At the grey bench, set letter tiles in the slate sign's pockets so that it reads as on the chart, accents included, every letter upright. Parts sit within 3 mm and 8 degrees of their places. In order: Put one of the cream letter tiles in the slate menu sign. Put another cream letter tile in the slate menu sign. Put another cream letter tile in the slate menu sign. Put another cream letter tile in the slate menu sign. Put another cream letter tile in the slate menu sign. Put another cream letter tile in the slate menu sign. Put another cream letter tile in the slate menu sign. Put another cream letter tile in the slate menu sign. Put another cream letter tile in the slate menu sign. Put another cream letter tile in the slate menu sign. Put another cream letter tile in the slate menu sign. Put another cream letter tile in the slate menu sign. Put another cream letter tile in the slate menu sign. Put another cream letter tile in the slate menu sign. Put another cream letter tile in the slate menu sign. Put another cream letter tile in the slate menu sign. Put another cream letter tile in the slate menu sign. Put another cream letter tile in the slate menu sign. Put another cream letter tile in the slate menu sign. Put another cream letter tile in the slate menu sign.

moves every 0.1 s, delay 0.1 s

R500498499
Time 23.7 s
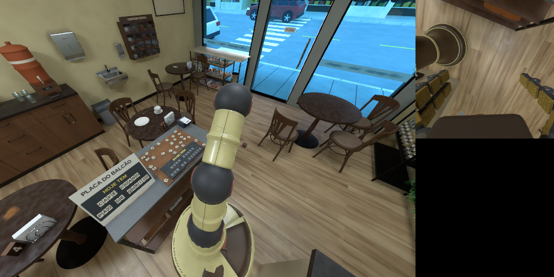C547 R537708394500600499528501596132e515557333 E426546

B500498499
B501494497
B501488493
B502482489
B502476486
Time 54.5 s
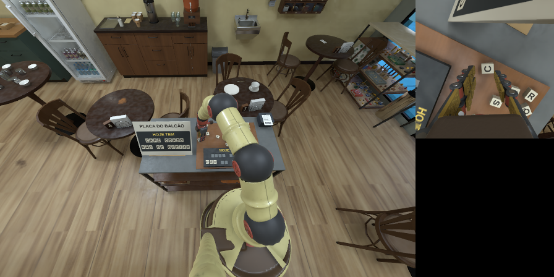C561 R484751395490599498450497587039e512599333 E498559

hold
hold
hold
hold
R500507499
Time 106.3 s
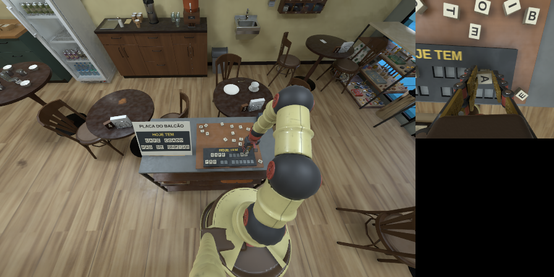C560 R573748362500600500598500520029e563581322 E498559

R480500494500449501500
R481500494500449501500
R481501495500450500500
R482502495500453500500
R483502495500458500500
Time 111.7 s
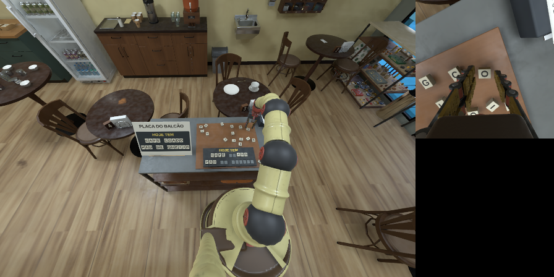C561 R591752422500600500594500466040e570616343 E498559

R499514499
R499511499501500500487
hold
hold
R499497498
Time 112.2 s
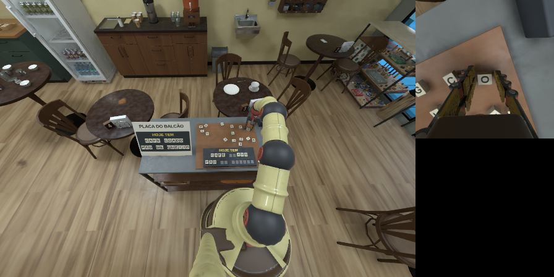C561 R591759422500600500594500466040e570621344 E499559

hold
hold
hold
hold
R499492499
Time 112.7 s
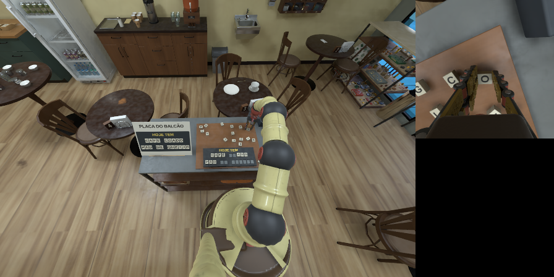C561 R591759422500600500594500466029e570620344 E498559

R499481498500500500496
R497475493500495500500
R491479484500488500500
R482487471499478500500
R475490460499467499500
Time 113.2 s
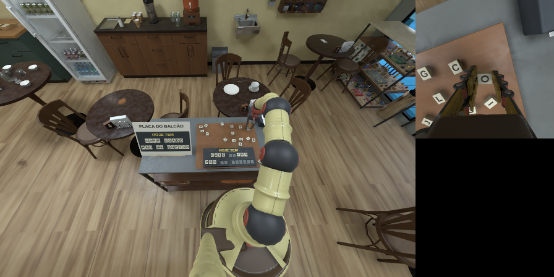C561 R588751418500600501597500477029e568612342 E498559

R470491451499459499500
R466493445499455500500
R465495443499453501500
R465496443499452501500
R466497443499452500500
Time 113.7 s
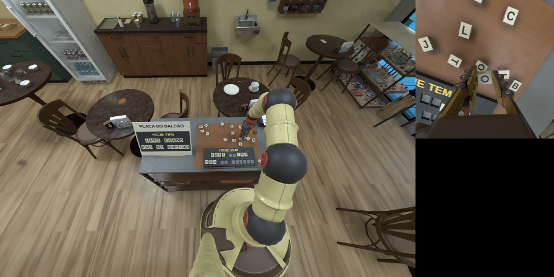C560 R572748392500600501585499553029e561593333 E498559

R466499443499452500500
R468501445499454500500
R470502449499458500500
R475504458499465500500
R482507470499475501500
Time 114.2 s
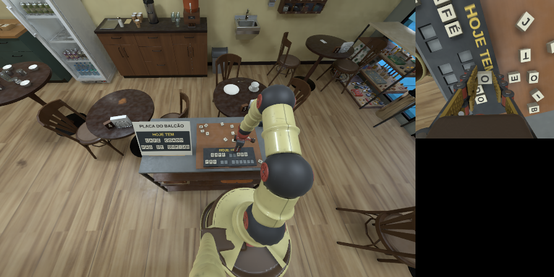C560 R554748364500600501518499598029e551582325 E498559

R490506482499485501500
R497502493
R501499498
R502499499500500500500
hold
